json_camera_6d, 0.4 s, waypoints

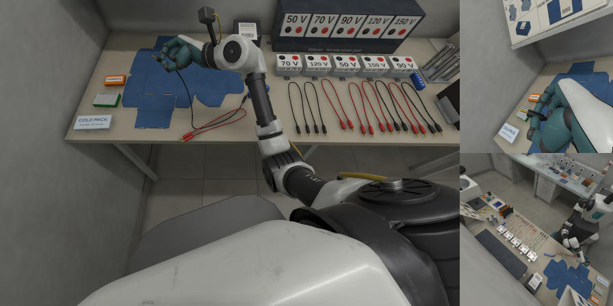R -187 -242 518, -89 41 22, -29 -86 43, 0, tips 18 35 106, 19 55 108, 6 46 62, -10 44 55, -23 42 51. Base. Head -20 60. Camera 582, 2 -44 -90
{"arm": {"position": [-0.187, -0.242, 0.518], "rotation": [-0.367, -0.319, -0.874, -0.286, -0.855, 0.432], "gripper": 0.000, "thumb": [0.018, 0.035, 0.106], "index": [0.019, 0.055, 0.108], "middle": [0.006, 0.046, 0.062], "ring": [-0.010, 0.044, 0.055], "little": [-0.023, 0.042, 0.051]}, "base": [0.000, 0.000, 0.000], "head": [-0.350, 1.051]}

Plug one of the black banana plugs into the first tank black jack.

{"arm": {"position": [-0.178, -0.300, 0.569], "rotation": [-0.452, -0.347, -0.822, -0.146, -0.880, 0.452], "gripper": 0.000, "thumb": [0.021, 0.055, 0.094], "index": [0.023, 0.035, 0.093], "middle": [0.006, 0.046, 0.063], "ring": [-0.010, 0.043, 0.056], "little": [-0.022, 0.042, 0.051]}, "base": [0.000, 0.000, 0.000], "head": [-0.350, 1.051]}
